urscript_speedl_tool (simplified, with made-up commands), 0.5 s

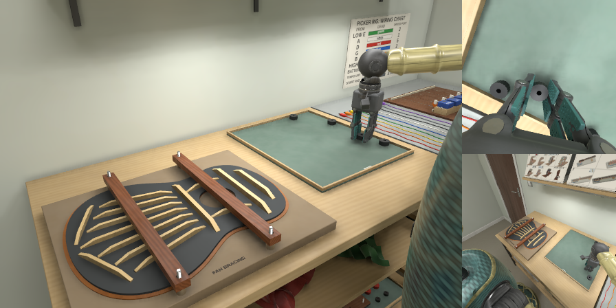R 424 467 1066, 0 100 0, -74 0 67, 27. Base. Camera 501, -1 45 90, 100 2 0

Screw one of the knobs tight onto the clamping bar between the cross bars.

speedl(in_tool([0.069, 0.040, -0.142, 0.01, 0.00, -0.27]), a=5)
rq_move(254)
set_base([0.000, 0.000, 0.000])
